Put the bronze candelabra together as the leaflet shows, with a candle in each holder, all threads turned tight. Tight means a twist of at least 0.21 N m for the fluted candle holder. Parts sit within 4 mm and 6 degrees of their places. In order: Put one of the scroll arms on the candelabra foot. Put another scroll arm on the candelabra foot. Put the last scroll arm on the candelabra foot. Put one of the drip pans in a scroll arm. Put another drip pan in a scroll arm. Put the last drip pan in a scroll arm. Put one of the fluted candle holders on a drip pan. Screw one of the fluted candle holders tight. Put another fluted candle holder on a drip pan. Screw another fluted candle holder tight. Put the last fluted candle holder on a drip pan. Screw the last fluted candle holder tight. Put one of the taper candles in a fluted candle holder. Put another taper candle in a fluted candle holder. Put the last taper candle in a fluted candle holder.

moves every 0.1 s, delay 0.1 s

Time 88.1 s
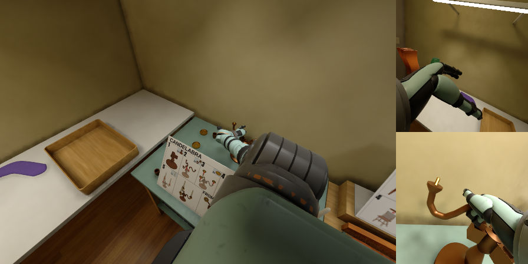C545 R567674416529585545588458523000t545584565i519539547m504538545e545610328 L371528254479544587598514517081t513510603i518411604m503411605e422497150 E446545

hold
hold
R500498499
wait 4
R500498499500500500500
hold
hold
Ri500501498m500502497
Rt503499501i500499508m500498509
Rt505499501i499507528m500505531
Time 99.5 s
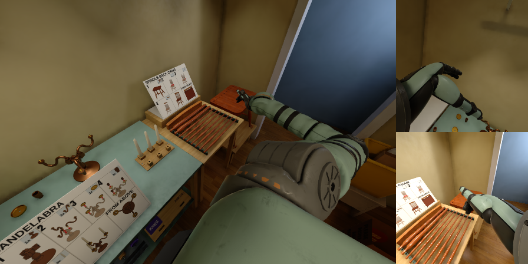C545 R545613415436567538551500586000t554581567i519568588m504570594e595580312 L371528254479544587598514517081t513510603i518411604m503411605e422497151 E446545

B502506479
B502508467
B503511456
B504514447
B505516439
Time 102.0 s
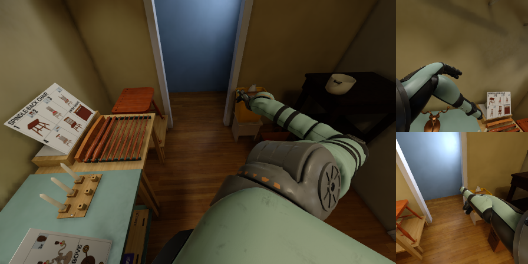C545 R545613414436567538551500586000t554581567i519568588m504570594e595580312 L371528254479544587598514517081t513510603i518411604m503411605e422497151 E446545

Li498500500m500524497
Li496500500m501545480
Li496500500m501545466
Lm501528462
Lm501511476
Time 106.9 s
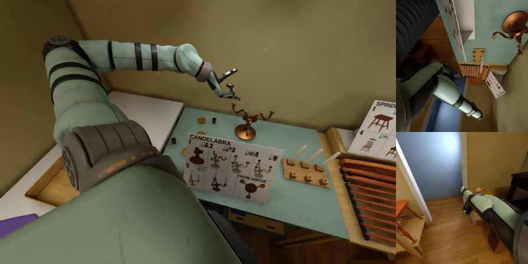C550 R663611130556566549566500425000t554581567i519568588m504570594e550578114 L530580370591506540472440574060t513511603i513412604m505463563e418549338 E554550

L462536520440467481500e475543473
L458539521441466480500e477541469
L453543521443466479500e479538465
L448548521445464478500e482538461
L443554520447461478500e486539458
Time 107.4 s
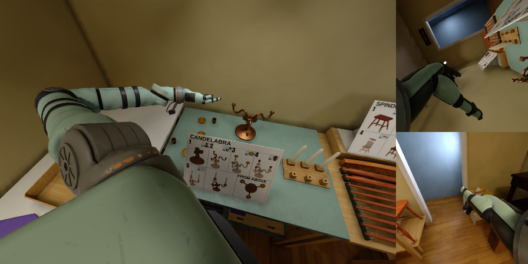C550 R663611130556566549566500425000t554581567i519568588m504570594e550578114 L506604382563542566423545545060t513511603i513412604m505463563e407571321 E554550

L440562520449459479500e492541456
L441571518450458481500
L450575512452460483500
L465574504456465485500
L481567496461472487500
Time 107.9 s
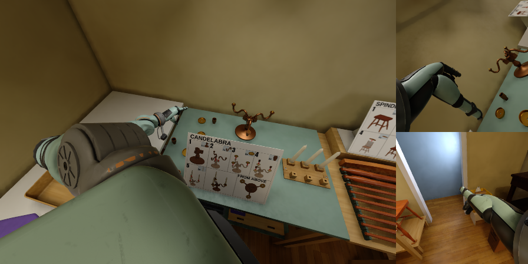C550 R663611130556566549566500425000t554581567i519568588m504570594e550578114 L474643390542579544456560433060t513511603i513412604m505463563e410595300 E554550

L494558490466478488500
L503550486470483490500
L508541484474488492500
L510532485479491493500e523520492
L509524487484493494500e520516492
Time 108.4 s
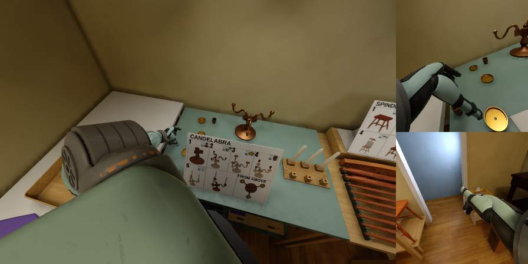C550 R663611130556566549566500425000t554581567i519568588m504570594e550578114 L473672381550586509494514401060t513511603i513412604m505463563e423611293 E554550

L507516490489495496500
L504508495494498499500
L502503499
L501500501500500500500
L500499501
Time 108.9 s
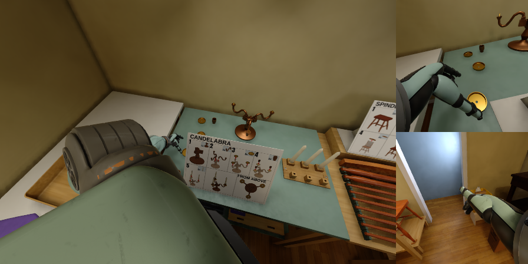C550 R663612130556566549566500425000t554581567i519568588m504570594e550578114 L476679377554584500500500400060t513511603i513412604m505463563e427613292 E554550

hold
hold
hold
L501498502
hold
hold
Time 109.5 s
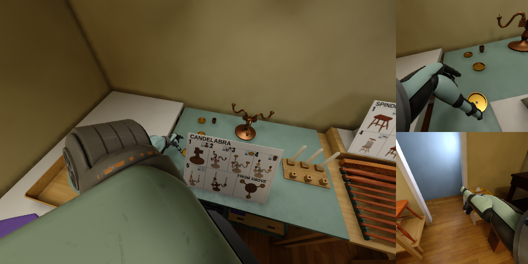C550 R663611130556566549566500425000t554581567i519568588m504570594e550578114 L476678377555584501501500400060t513511603i513412604m505463563e427613292 E554550

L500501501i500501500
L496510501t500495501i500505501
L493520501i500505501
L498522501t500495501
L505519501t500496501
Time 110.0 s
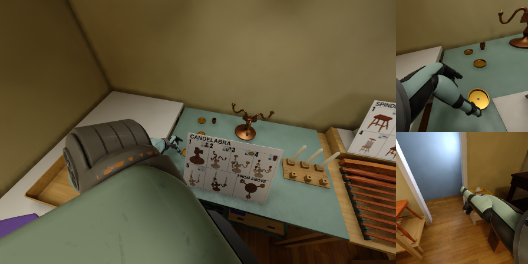C550 R663611130556566549566500425000t554581567i519568588m504570594e550578114 L475686377555584500500500400051t513506604i513421607m505463563e427613296 E554550

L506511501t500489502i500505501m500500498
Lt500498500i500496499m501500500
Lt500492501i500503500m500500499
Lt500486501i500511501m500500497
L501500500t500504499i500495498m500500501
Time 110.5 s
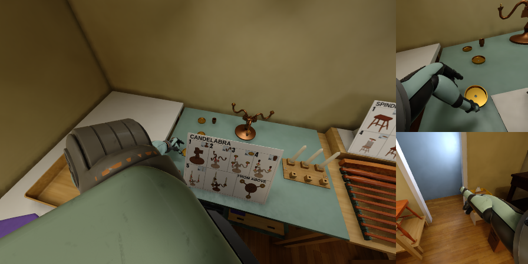C550 R663612130556566549566500425000t554581567i519568588m504570594e550578114 L476689377555584501501500400037t513496606i513428608m505463561e428613297 E554550

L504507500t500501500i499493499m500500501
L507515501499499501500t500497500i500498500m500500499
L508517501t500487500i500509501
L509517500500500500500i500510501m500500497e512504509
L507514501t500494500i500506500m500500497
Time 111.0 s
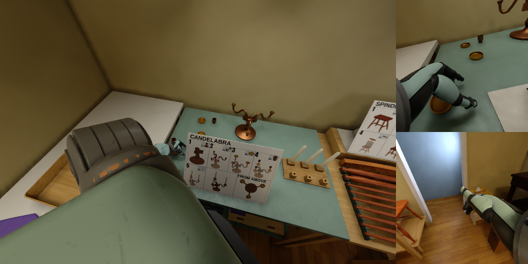C550 R663611130556566549566500425000t554581567i519568588m504570594e550578114 L480696377554584500501500400027t513487606i513432608m505463559e433615301 E554550

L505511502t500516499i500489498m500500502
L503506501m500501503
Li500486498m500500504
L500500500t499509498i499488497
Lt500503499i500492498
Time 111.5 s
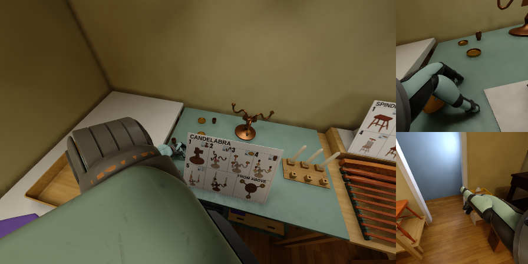C550 R663612130556566549566500425000t554581567i519568588m504570594e550578114 L481699377554584501501500400046t513503605i513423607m505464562e437617302 E554550

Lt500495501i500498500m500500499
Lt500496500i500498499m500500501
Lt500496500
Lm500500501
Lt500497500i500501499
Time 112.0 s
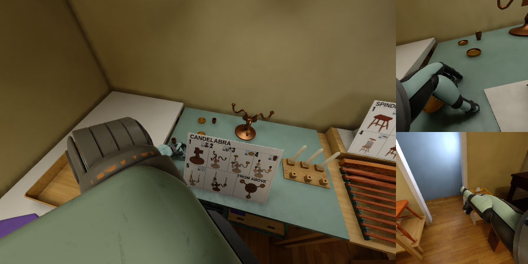C550 R663612130556566549566500425000t554581567i519568588m504570594e550578114 L481699377554584500501500400045t513499605i513420606m505464563e437617302 E554550

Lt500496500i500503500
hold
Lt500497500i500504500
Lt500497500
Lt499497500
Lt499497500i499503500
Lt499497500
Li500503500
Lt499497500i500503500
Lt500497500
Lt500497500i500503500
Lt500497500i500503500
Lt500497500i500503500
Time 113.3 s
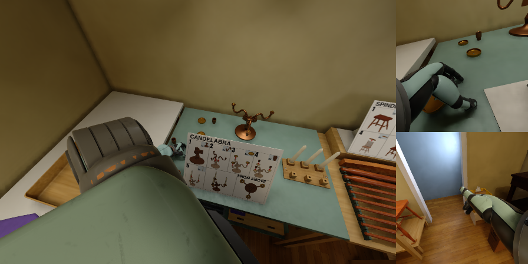C550 R663612130556566549566500425000t554581567i519568588m504570594e550578114 L481699377554584501501500400031t513490605i513430606m505464563e437617302 E554550

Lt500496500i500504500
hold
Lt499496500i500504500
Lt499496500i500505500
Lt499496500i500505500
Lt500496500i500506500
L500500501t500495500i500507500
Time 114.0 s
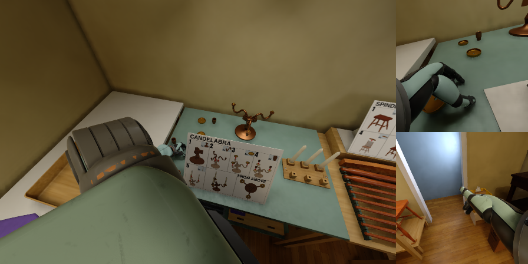C550 R663612130556566549566500425000t554581567i519568588m504570594e550578115 L481699377554584501501500400022t513485605i513437606m505464563e437617302 E554550

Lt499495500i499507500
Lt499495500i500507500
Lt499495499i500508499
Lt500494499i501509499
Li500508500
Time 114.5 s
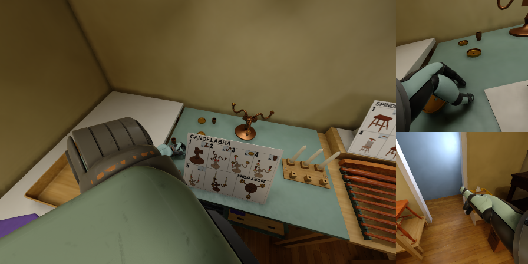C550 R663612130556566549566500425000t554581567i519568588m504570594e550578115 L481699377554584501501500400010t513478604i513447606m505464563e437617302 E554550

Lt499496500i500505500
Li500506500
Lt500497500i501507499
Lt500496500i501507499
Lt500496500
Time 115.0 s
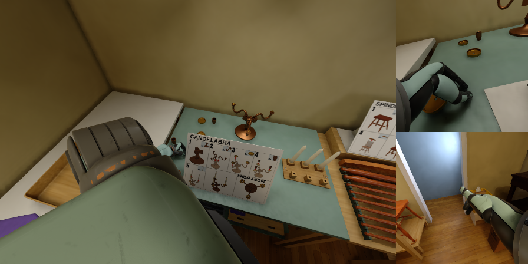C550 R663612130556566549566500425000t554581567i519568588m504570594e550578115 L481699377554584501501500400002t513474604i514456605m505464563e437617302 E554550

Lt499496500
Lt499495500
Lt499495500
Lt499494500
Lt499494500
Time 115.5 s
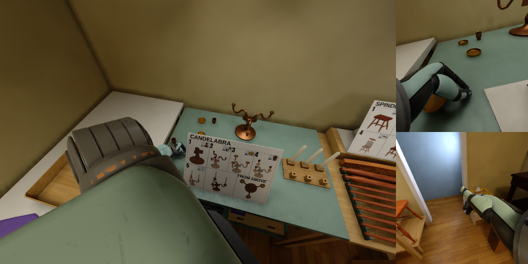C550 R663612130556566549566500425000t554581567i519568588m504570594e550578115 L481699377554584500501500400000t514469605i514458605m505464563e437617302 E554550

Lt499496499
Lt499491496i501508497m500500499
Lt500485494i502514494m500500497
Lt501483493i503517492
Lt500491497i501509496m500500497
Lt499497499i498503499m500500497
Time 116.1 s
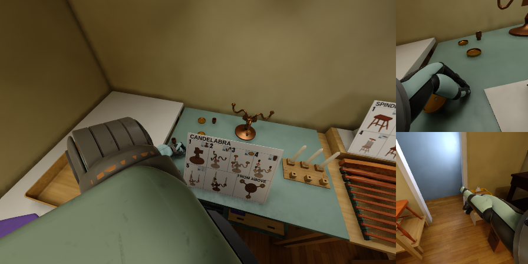C550 R663612130556566549566500425000t554581567i519568588m504570594e550578114 L481699377554584500501500400000t513465604i516459605m505464560e437617302 E554550

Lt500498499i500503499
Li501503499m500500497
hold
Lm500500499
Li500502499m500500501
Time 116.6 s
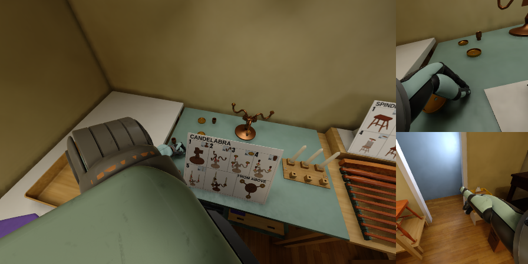C550 R663612130556566549566500425000t554581567i519568588m504570594e550578114 L481699377554584501501500400000t513467604i515459605m505464557e437617302 E554550

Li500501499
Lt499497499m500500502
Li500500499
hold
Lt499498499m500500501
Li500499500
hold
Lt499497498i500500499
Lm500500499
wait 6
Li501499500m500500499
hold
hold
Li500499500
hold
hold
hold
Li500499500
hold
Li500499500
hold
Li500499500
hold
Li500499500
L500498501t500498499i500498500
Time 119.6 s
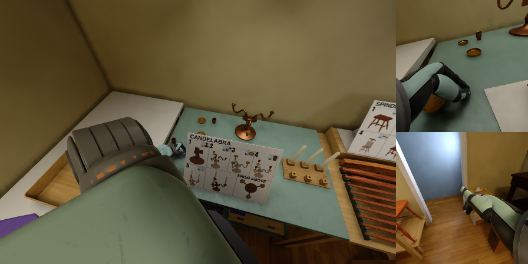C550 R663612130556566549566500425000t554581567i519568588m504570594e550578114 L481699377554584501501500400000t513468603i516459605m505464557e437617302 E554550

L501492501t499507501i499489502m500500501e492496500
L501485500t499525502i499469503m500500504
L501479500t500536501i498458501m500500505
L501476500i498466499
L500474501i499479497
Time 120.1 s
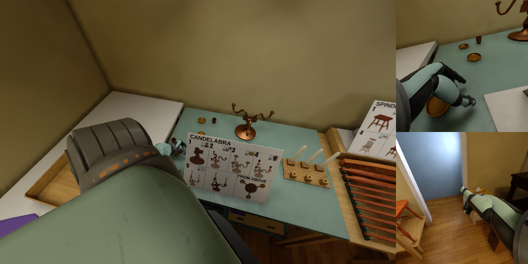C550 R663611130556566549566500425000t554581567i519568588m504570594e550578114 L482691377554584500501500400042t512499606i514424608m505464562e433616296 E554550

L500475501i499492498
L501478501t500502499
L500482501
L500489501t500499500
Li499499499
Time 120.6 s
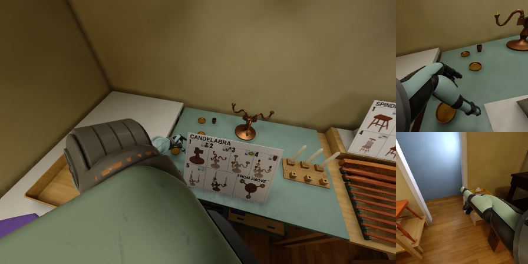C550 R663611130556566549566500425000t554581567i519568588m504570594e550578114 L481680377554584501501500400052t512505604i513418606m505464562e431616291 E554550

hold
Li500499499
Li500498499
L500501500499499500500
L498503498497497501500e500500499
L496506495494495502500e498499499
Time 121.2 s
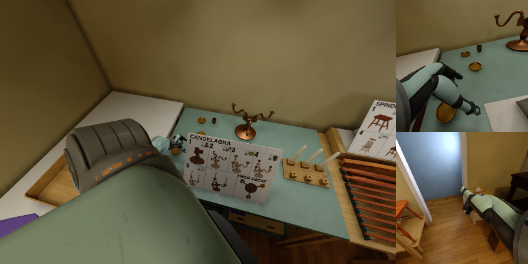C550 R663611130556566549566500425000t554581567i519568588m504570594e550578114 L481681377554584500503499400049t512504605i513421607m505464562e431616291 E554550

L493508493492492503500t500499500e498499497
L489510493492487504500e498500496
L486511493493483504500e498499495
L483509495494481505500e498500494
L480505497497478505500e498500494
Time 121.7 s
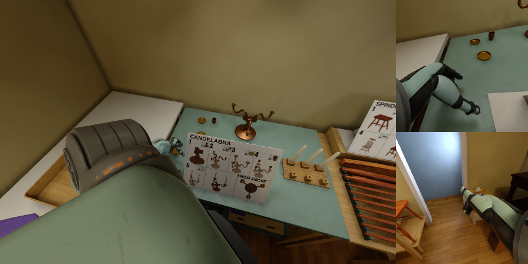C550 R663611130556566549566500425000t554581567i519568588m504570594e550578114 L475686373549587501526486404048t512503605i513421607m505464562e430616289 E554550

L479502500501477504500e498500494
L480498503505477504500e499499494
L482495505507479503500e499500495
L485492506508483501500e499500496
L489492505508487500500e499500496
